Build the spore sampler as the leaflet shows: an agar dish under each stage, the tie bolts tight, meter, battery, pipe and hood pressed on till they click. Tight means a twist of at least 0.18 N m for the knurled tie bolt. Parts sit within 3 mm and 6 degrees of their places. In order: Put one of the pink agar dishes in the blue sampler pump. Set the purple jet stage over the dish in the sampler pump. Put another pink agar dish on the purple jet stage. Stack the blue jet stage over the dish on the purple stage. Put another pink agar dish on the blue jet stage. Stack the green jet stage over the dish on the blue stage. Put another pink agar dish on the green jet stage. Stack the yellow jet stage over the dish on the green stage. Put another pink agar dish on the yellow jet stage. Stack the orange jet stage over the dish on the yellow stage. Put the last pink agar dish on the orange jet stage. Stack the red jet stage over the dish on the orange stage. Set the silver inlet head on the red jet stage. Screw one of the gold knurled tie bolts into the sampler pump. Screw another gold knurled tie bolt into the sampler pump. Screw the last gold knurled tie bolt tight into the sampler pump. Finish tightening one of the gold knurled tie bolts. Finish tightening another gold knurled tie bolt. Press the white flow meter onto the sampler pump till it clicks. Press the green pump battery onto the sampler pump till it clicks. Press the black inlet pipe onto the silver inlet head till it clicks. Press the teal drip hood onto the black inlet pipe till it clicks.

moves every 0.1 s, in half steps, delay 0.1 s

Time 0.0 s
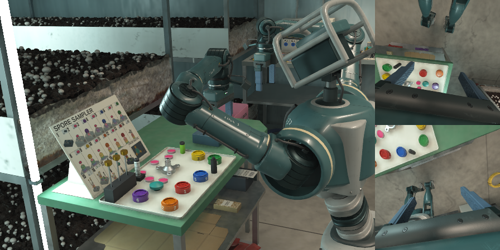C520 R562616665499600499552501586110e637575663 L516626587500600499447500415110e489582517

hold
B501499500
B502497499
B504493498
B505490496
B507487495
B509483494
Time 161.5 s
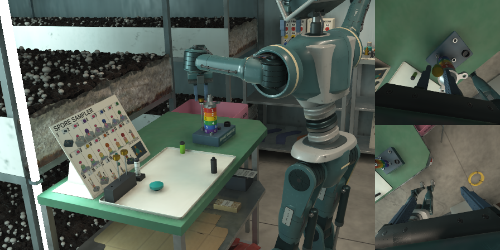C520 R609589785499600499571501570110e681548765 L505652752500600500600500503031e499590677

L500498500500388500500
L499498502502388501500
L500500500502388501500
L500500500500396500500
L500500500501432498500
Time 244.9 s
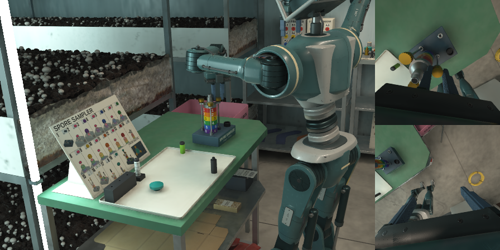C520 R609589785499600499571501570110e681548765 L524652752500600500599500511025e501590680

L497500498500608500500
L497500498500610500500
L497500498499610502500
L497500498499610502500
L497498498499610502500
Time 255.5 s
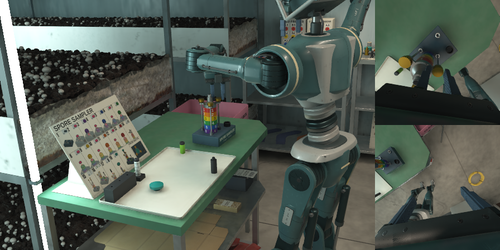C520 R609589785499600499571501570110e681548765 L523652752500600500598500518032e501590679

L500500500500392500500
L500500500500392500500
L500500500500392500500
L500500500501392498500
L500500500501392498500
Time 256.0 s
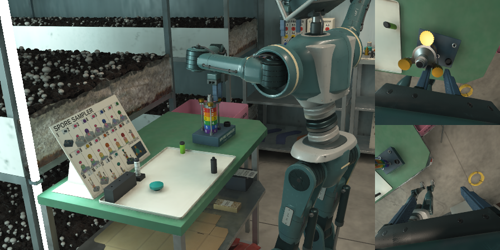C520 R609589785499600499571501570110e681548765 L523652752500600500540500592032e501589680

L500500500500400500500e503486502
L500500500500436500500
L500498500500476500500
hold
L500500500
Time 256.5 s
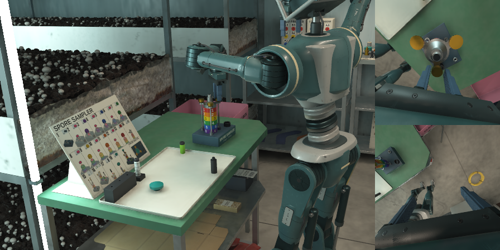C520 R609589785499600499571501570110e681548765 L523652751500600500473500596032e501587680

L500500500500500500492
hold
L500500500500500500492
hold
L500500500500508500500
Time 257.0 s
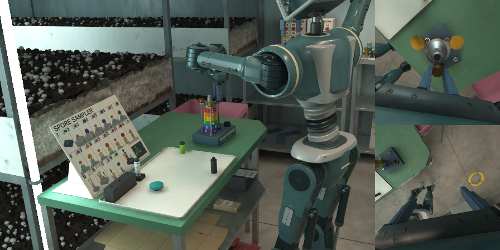C520 R609589785499600499571501570110e681548765 L523652751500600500473500596025e501587680

L500500500500546500492
L500500500500586500500
L500500500500606500500
L500500500500610500500
L500500500500612500500
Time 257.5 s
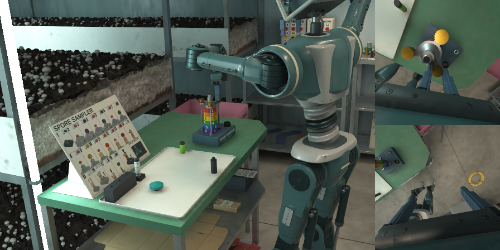C520 R609589785499600499571501570110e681548765 L523652751500600500523500597025e501588680

L500500500499612502500
L498500499499612502500
L498500499500612500500
L498500499499612502500
L498500499499612502500
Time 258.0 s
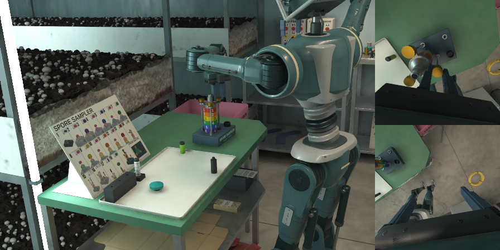C520 R609589785499600499571501570110e681548765 L524652752500600500591500542025e501590680

L498500499500612500500
L497500498500610500500
L497500498499610502500
L497500498500612503500
L497500498500612503500
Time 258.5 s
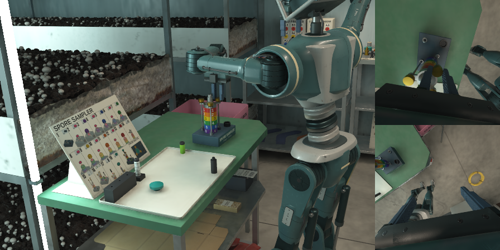C520 R609589785499600499571501570110e681548765 L524652752500600500578500438025e501592680

L496500499500612500500
L496500499499612502500
L496500499499612502500
L496500499499612502500
L496500499500614500500
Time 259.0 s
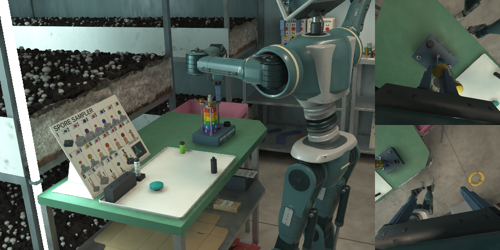C520 R609589785499600499571501570110e681548765 L524652751500600500489500401025e501593680

L497500500502612501500
L497500500502606501500
L497500500499582502500
L498500499499554502500
L498500499500532500500
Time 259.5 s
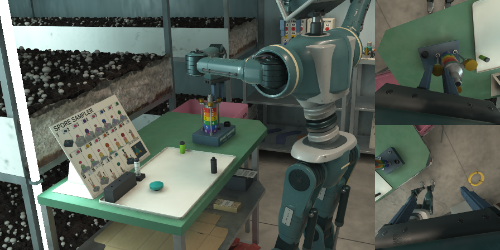C520 R609589785499600499571501570110e681548765 L524652752500600500415500448025e501593679

L498500499500522500500
L498500499500516500500
L500500497499512502500
L500500497500508500500
hold
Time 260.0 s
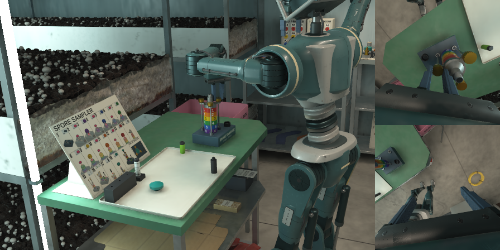C520 R609589785499600499571501570110e681548765 L524652752500600500407500464025e501593680

hold
L498500499500502500510
L498500499500502500507
hold
hold
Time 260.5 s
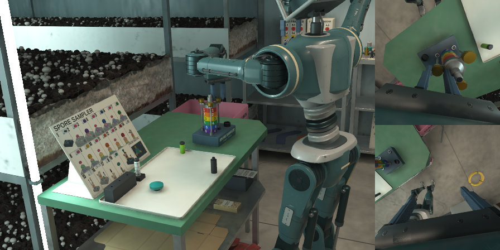C520 R609589785499600499571501570110e681548765 L523652752500600500406500466032e501593679

hold
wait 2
L500478500500498500500
L498458499500490500500
L496450499500462500500e501466498
L493462500500434500500
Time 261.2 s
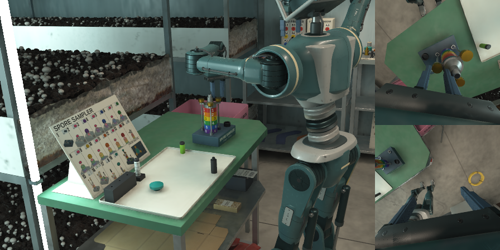C520 R609589785499600499571501570110e681548765 L523647752500600501407500463032e501591679

L492476501500416500500
L490492500501408498500
L488500499501406498500
L488500499500406500500
L489500502502406501500
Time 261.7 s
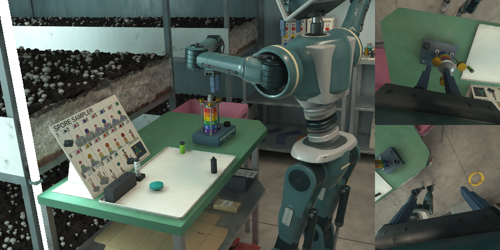C520 R609589785499600499571501570110e681548765 L521642751500600501456501410032e500587678

L489500502502404501500
L488500499501404498500
L488500499501404498500
L487500500502404501500
L489500502502404501500
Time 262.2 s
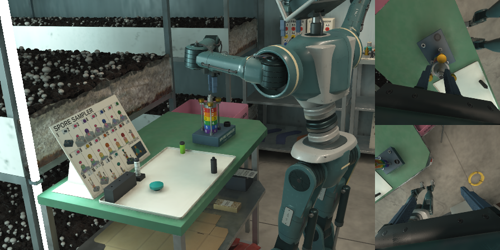C520 R609589785499600499571501570110e681548765 L518642751499600501531501405032e500586678

L490500500501404498500
L488500499501406498503e500490497
L487500500500406500500
L490500500500404500500
L490500500500404500500
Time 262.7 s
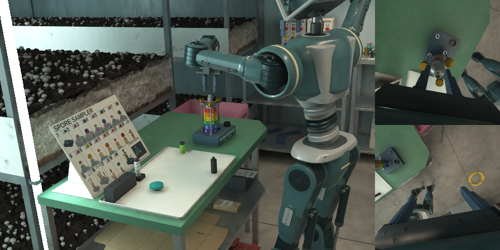C520 R609589785499600500571501570110e681548765 L515642752499600500596501471035e500585677

L488500499502404501500
L488500499502404501500
L490500500501406498500
L489500502501404498500
L487500500501404498500
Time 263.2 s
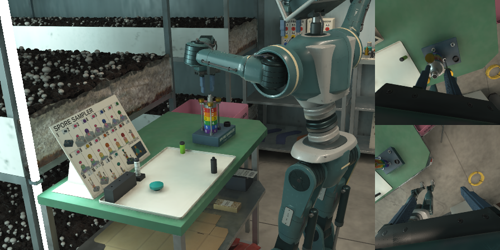C520 R609589785499600499571501570110e681548765 L512642751499600500584501555035e500584677

L488498499502404501500
L488500499500406500500
L490500500500406500500e503488500
L489500502501404498500
L490498500503404500500
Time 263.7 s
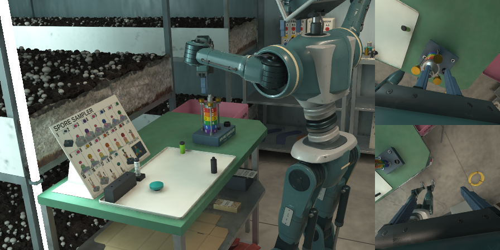C520 R609589785499600499571501570110e681548765 L509642751499600499512501599035e500582677

L488500499500404500500
L490500500500406500500
L489500502501406498500
L489500502501408498500
L490502500500416500500
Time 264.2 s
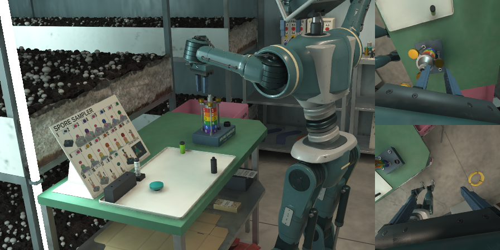C520 R609589785499600499571501570110e681548765 L506642752500600500432500573035e500581677

L496516499500444500500
L497528500500474500500
L498524499500492500500
hold
L500500500
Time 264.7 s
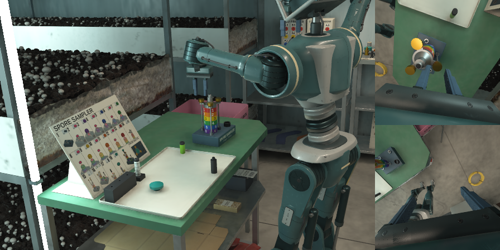C520 R609589785499600499571501570110e681548765 L504646752500600500407500538035e500582677

hold
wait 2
L500512500500500500497
L501524498501502498500
L501530498
L500524500
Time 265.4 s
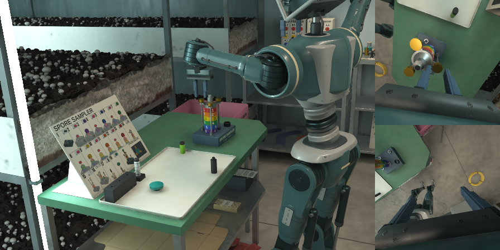C520 R609589785499600499571501570110e681548765 L505649752500600500408500538032e500583677

L500514500
hold
L500500500
L500500500500500500492
hold
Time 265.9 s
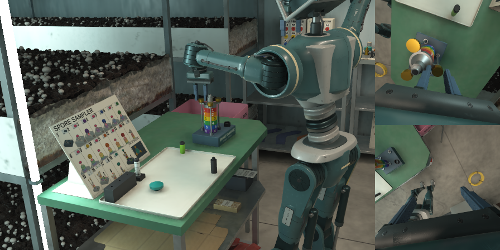C520 R609589785499600499571501570110e681548765 L505652752501600500408500539032e500585677

L500500500500500500492
hold
L500500500500500500492
hold
L500500500500522500500
L500500500500564500500
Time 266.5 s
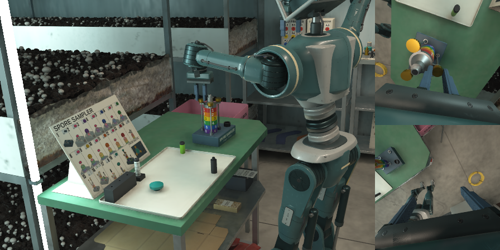C520 R609589785499600499571501570110e681548765 L505652752501600500408500539025e500585677

L500500500500596500500
L500500500500606500500
L500500500500606500500
L500500500502606501500
L500500500502608501500
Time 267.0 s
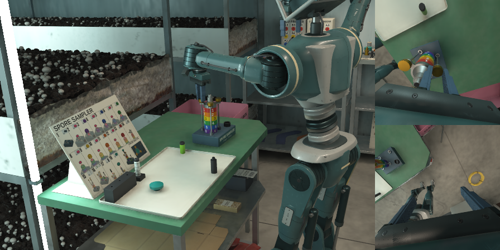C520 R609589785499600499571501570110e681548765 L505652752501600500461501592025e499587677

L500500500502608501500
L500500500502608501500
L500500500502608501500
L500500500502608501500
L500500500500608500500e500500497
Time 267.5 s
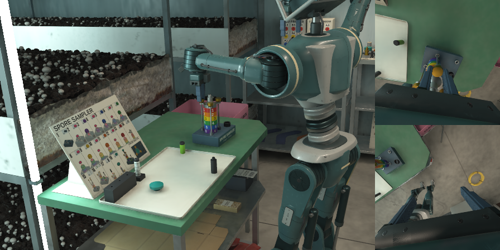C520 R609589785499600499571501570110e681548765 L505652752500600500554500584025e499589677

L501500498500606500500
L501500498500608500500
L500500500500610500500
L500500500500608500500
L500500500500608500500
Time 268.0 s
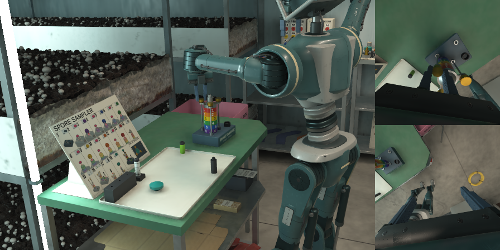C520 R609589785499600499571501570110e681548765 L505652752500600500600500503025e499590677

L500500500500608500500
L500500500500608500500
L500500500501608498500
L500500500503610500500
L500500500502610501500
